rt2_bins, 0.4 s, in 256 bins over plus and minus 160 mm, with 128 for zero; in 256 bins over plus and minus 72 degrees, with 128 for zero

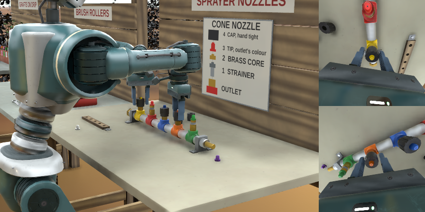R 510 45 97, 1 0 -100, 21 98 0, 43. L 510 329 98, 0 0 -100, -96 29 0, 43. Base. Camera -441 -1351 499, 52 83 -21, 85 -53 0

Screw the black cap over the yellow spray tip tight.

0 128 128 128 128 128 212 155 128 128 128 127 128 212 155 128 128 128
